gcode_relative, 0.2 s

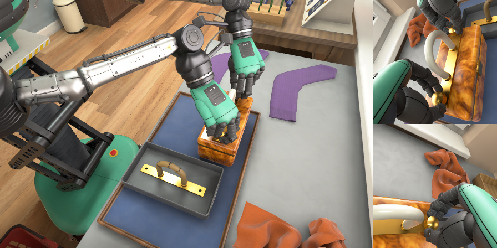R 636 -14 846, 1 0 -100, 83 -56 0, 17, tips 14 30 124, 24 62 125, 6 64 126, -10 42 56, -22 42 51. L 652 140 845, 0 0 -100, -53 85 0, 17, tips 15 -31 124, 23 -63 125, 6 -63 124, -10 -42 56, -22 -41 51. Camera 662 -340 1270, -20 60 -78, 96 29 -3

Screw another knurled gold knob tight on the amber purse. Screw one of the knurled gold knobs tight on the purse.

T1 G91 G1 X0.8 Y-0.5 Z-0.2 A0.0 B0.0 C6.8 S18.1
T1 M100 (thumb) -2.0 -8.4 2.1
T1 M100 (index) 0.5 4.3 1.3
T1 M100 (middle) 1.0 5.2 1.7
T1 M100 (ring) 0.1 -1.0 -0.1
T2 G91 G1 X0.0 Y0.0 Z0.0 A0.0 B0.0 C3.7 S18.3
T2 M100 (thumb) 0.0 9.9 2.6
T2 M100 (index) 0.6 -5.7 1.5
T2 M100 (middle) 0.0 -5.1 1.5
